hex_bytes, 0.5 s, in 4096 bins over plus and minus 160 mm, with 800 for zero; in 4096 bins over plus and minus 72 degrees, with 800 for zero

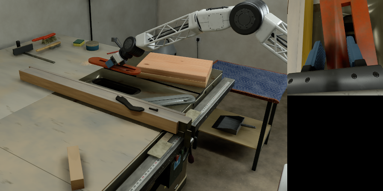R -174 649 1638, -71 63 31, 43 4 90, 45. Camera 1672, 1 46 89, 100 -2 0

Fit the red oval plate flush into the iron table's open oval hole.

44E86EB0F7AE7AB888A0A
